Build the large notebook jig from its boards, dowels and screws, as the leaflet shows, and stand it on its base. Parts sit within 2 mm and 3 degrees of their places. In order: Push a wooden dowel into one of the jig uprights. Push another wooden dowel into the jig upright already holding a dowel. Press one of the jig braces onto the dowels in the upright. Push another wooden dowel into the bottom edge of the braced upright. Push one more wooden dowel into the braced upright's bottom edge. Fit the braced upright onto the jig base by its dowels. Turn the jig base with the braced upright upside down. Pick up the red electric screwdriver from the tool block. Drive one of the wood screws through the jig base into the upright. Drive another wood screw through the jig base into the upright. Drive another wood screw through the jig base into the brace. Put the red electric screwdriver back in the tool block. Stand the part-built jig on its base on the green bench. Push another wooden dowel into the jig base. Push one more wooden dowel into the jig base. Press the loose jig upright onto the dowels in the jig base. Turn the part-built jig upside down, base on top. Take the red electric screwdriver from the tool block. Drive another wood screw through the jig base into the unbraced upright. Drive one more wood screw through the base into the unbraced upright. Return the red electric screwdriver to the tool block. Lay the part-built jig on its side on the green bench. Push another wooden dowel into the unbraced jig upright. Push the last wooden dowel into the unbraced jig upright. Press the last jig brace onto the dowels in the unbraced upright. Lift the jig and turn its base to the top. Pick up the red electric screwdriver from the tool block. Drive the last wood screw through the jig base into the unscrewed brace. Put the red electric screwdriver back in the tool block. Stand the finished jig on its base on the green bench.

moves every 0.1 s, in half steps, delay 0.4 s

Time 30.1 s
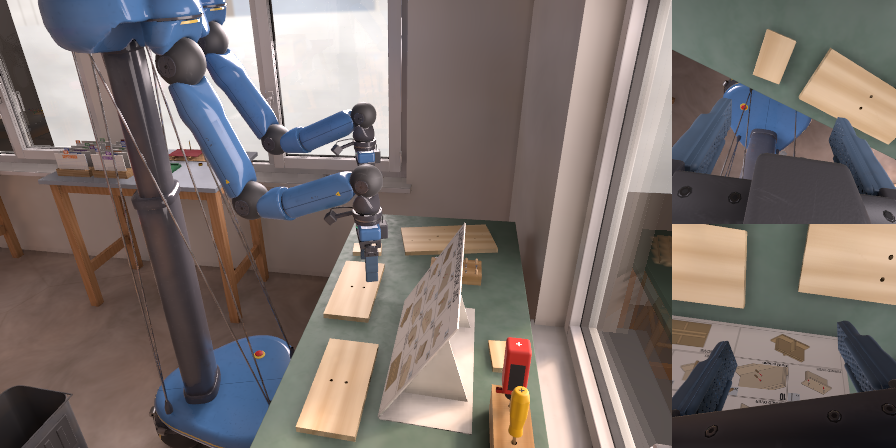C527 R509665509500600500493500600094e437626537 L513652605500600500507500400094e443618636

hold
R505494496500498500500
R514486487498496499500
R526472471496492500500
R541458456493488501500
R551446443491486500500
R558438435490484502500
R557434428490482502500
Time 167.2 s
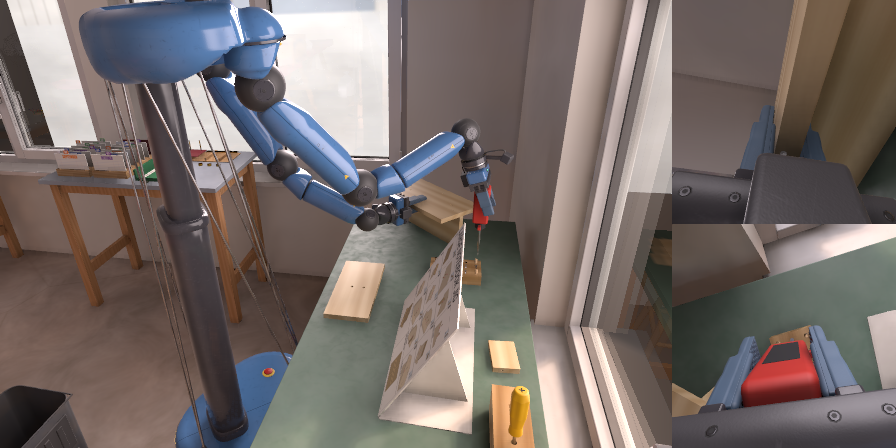C527 R598656563532594488466500406046e506626548 L563678634585501552500600499019e448633618

R497516501
R497508501
hold
hold
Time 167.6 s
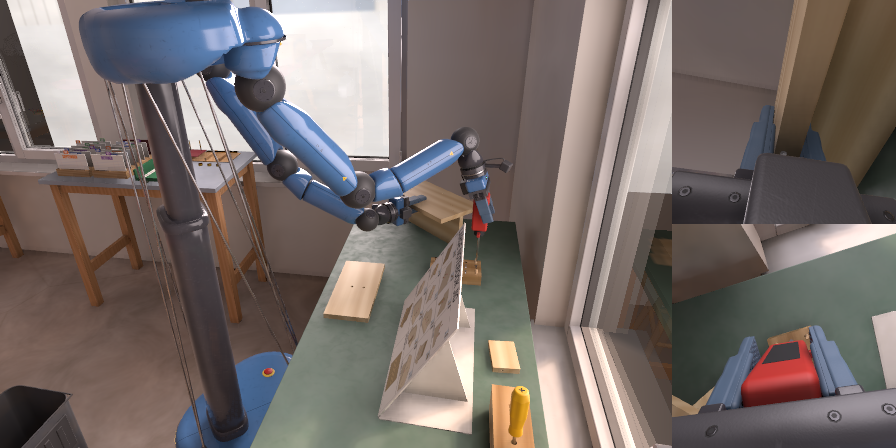C527 R598662563532594488466500406046e504628547 L563678634585501552500600499019e448633618

hold
R497500501
R497506501
R497510501
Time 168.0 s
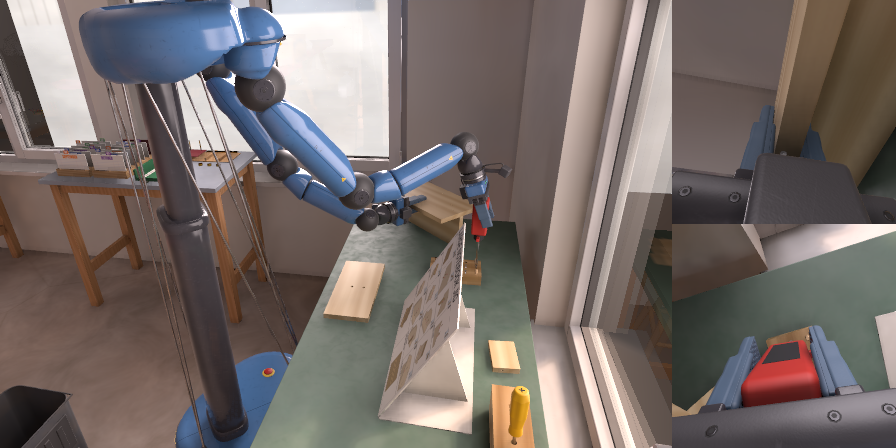C527 R597664563532594488466500406046e504628547 L563678634585501552500600499019e448633618

R497512501501500503500
hold
hold
hold
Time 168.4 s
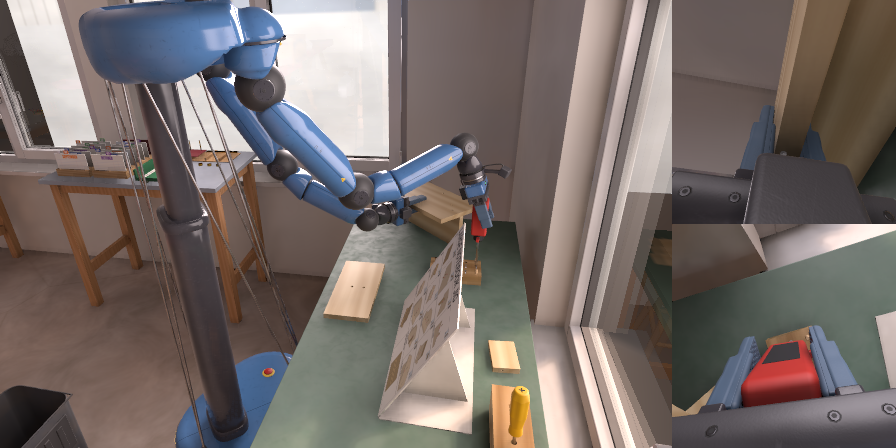C527 R597665563532594488466500406046e504628547 L563678634585501552500600499019e448633618

hold
hold
hold
hold
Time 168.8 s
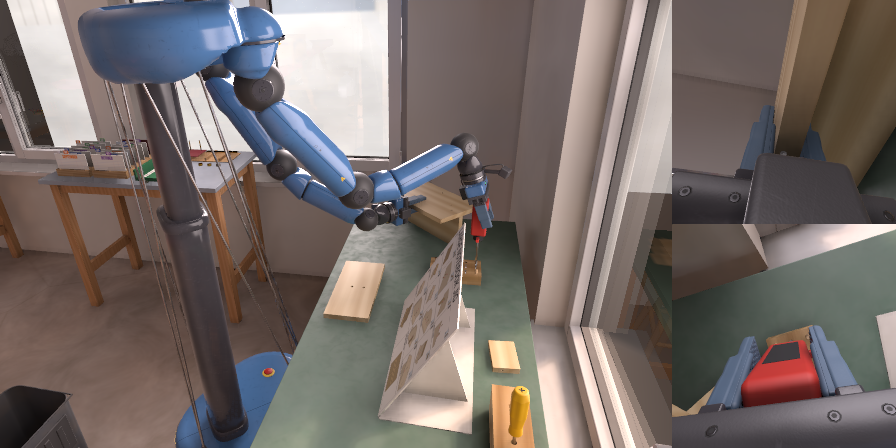C527 R597665563532594489466500406046e504628547 L563678634586501552500600499019e448633618

hold
hold
hold
hold
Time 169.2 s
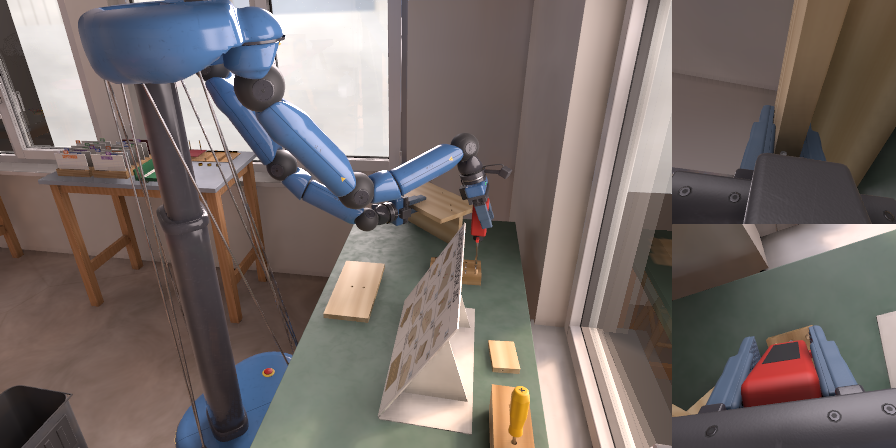C527 R597665563532594489466501406046e504628547 L563678634586501552500600499019e448633618

hold
R496508498
R496502498
R498488499499500502500
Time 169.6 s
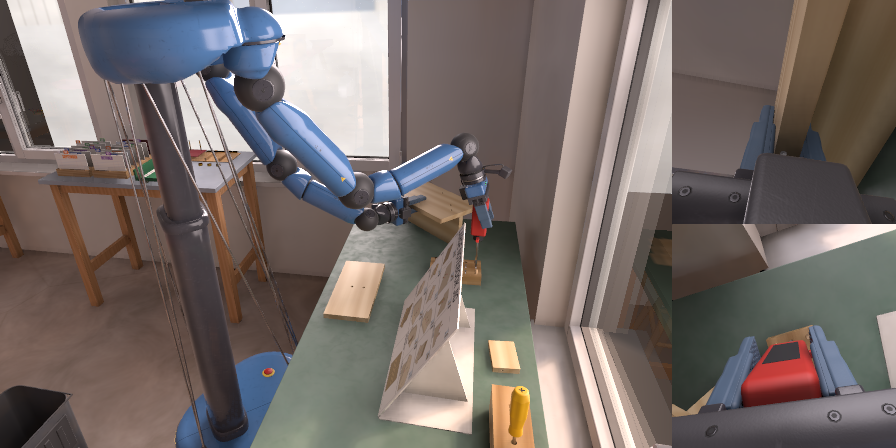C527 R597665563532594489466501406046e504628547 L563678634586501552500600499019e448633618

R498474499
R500460500
R498458499
R498462499
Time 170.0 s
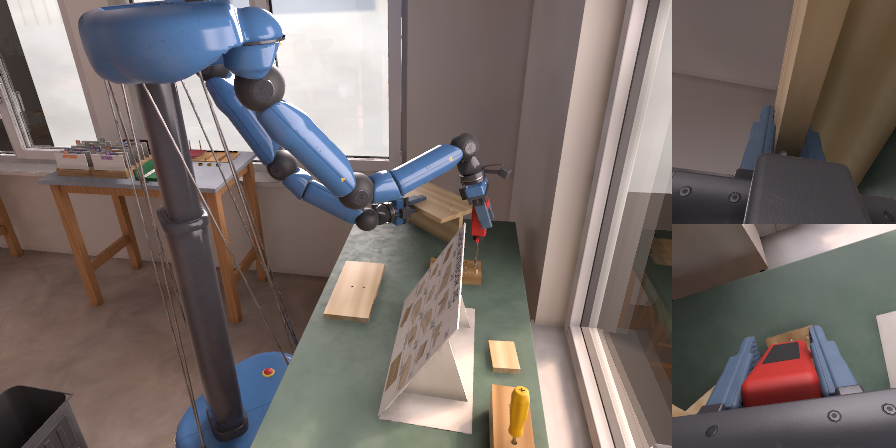C527 R597665563532594489466500406046e504628547 L563678634585501552499600499019e448633618

R499472502
R499484502
hold
hold
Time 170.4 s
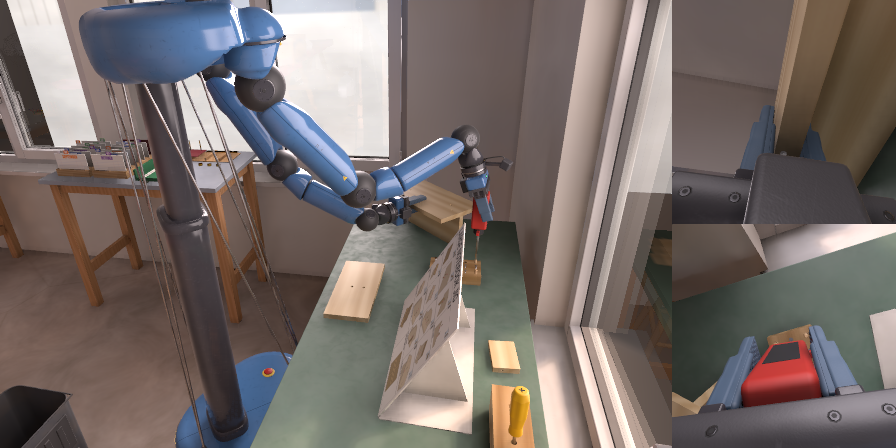C527 R597657562531594489466500406046e506627548 L563678634585501552500600499019e448633618

hold
hold
R498498499
R498500499
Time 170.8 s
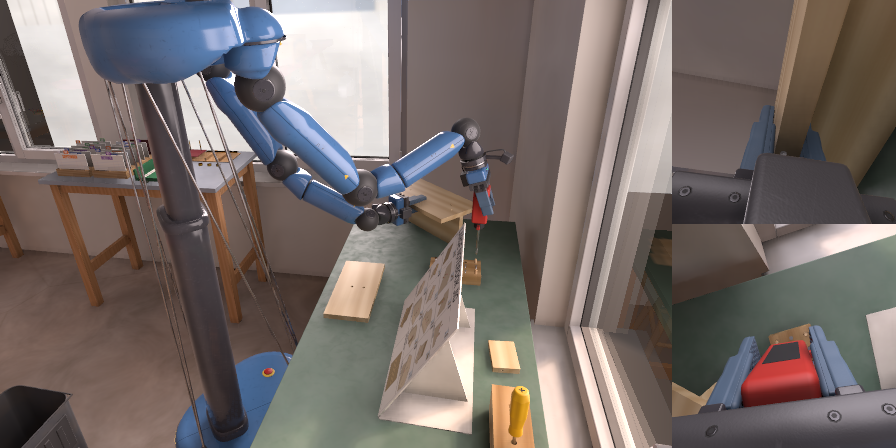C527 R597655563531594488466500406046e506626548 L563678634585501552500600499019e448633618

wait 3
R499502502498500499500
R499510502
R499520502
R499526502
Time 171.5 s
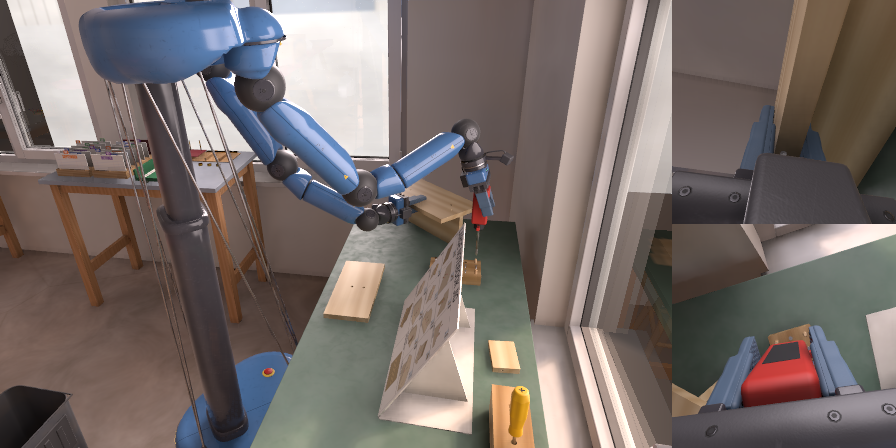C527 R597655562531594488466500406046e506626548 L563678634585501552500600499019e448633618

R499526502
R499520502
R499512502
R498508499
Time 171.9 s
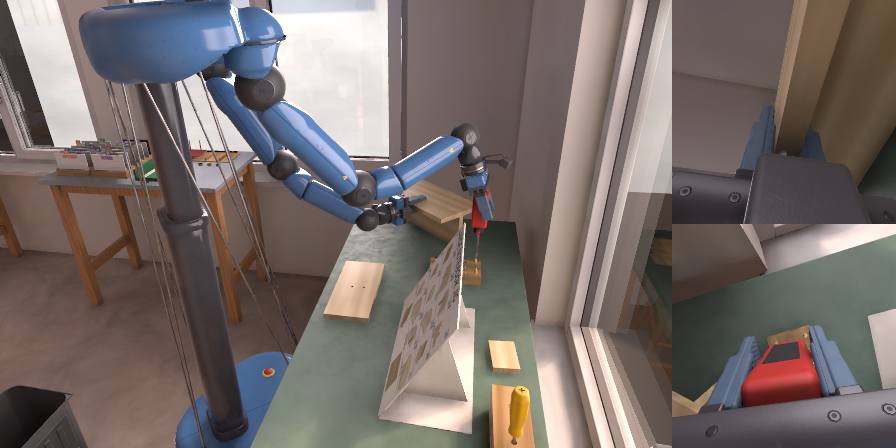C527 R597660563532594488466499406046e505627548 L563678634585501552500600499019e448633618

R498502499498500499500
hold
hold
hold
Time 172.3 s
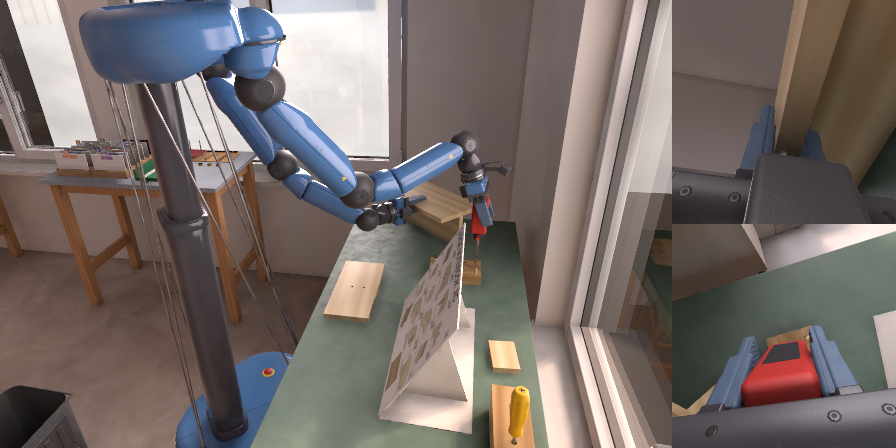C527 R597664563532594488466499406046e504628547 L563678634585501552500600499019e448633618

hold
hold
R497500501
R496506503
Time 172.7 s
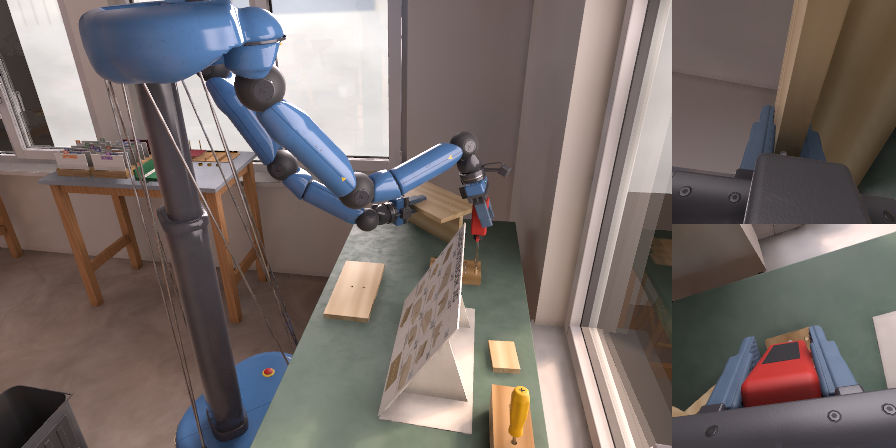C527 R597664563532594487466499406046e504628548 L563678634585501552500600499019e448633618

R496510503
R497514501
hold
hold
R498512499
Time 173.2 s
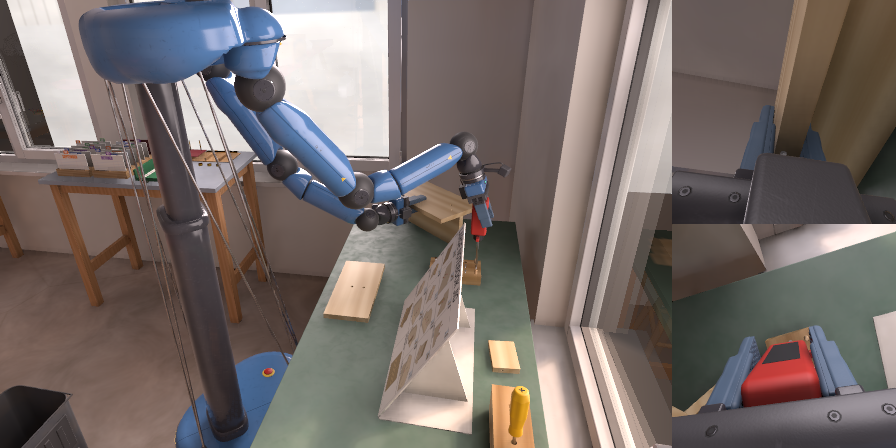C527 R597664563533594487466499406046e504628548 L563678634585501552500600499019e448633618

hold
R498510499
hold
hold
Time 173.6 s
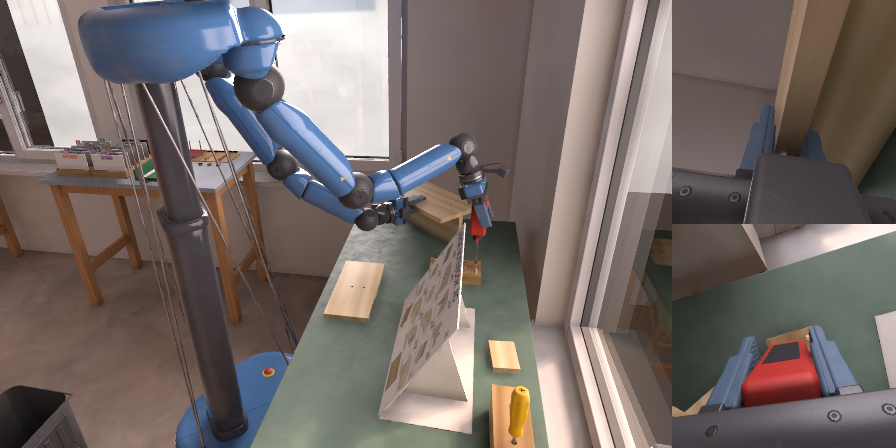C527 R597665563533594487466499406046e504628548 L563678634586501552499600499019e448633618

R498512499
hold
hold
hold
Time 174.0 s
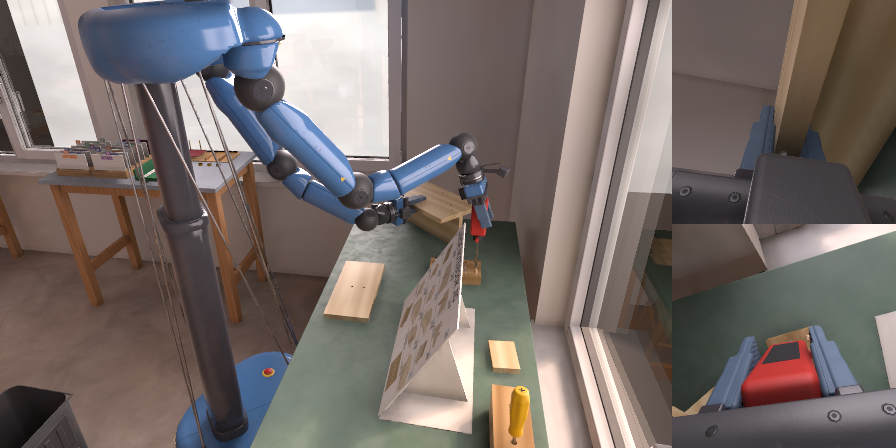C527 R597665563533594487466499406046e504628548 L563678634585501552500600499019e448633618

hold
hold
R497508496501500503500
R497502496
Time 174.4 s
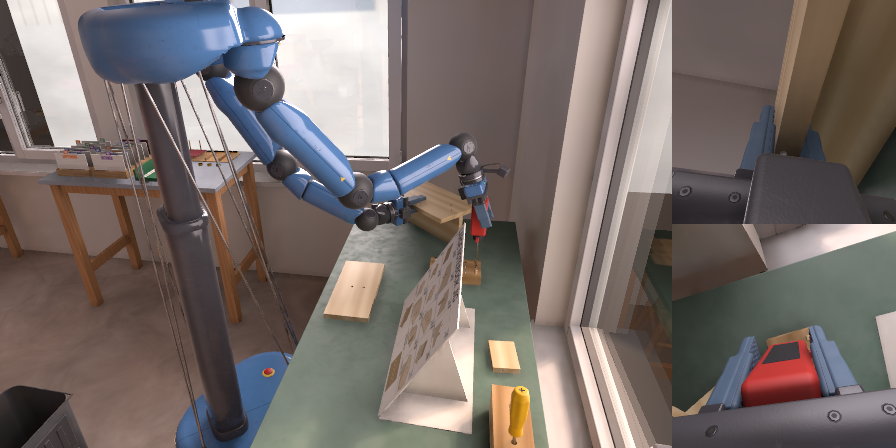C527 R597665563533594487466499406046e504628548 L563678634585501552500600499019e448633618

R500490496
R499474497
R501458498
R500456500
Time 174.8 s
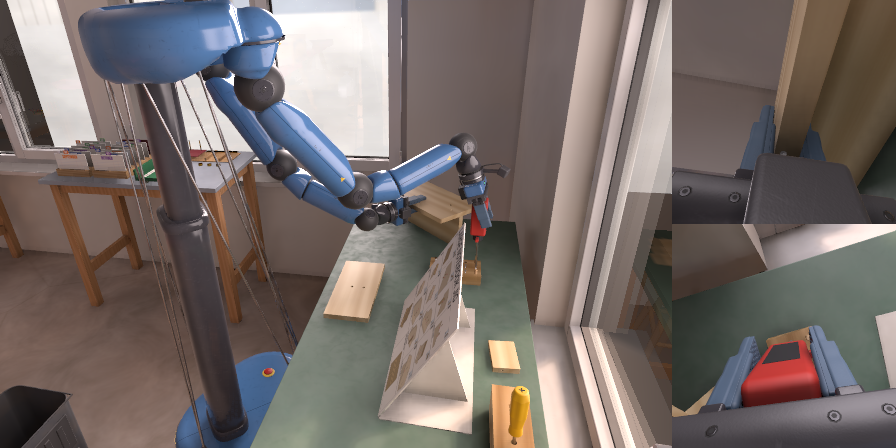C527 R597665563532594488466499406046e504628547 L563678634585501552499600499019e448633618

R498464499
R498474499
R500484500
hold
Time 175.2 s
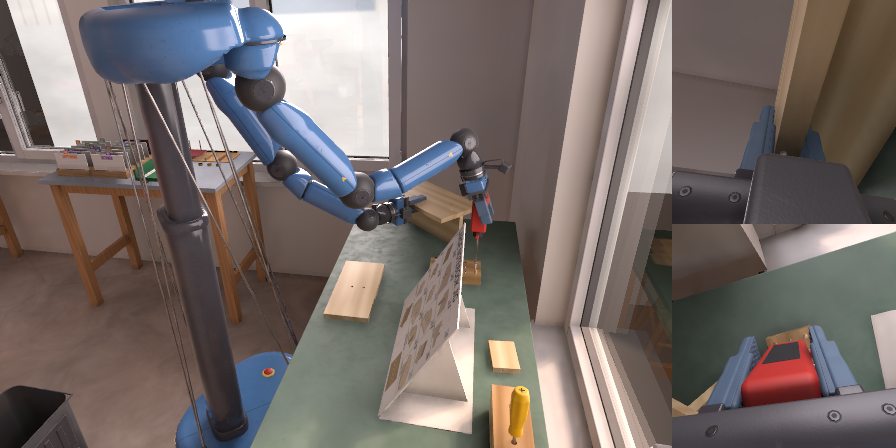C527 R597659562532594488466499406046e505627548 L563678634585501552500600499019e448633618

hold
hold
hold
R498488508502498501500
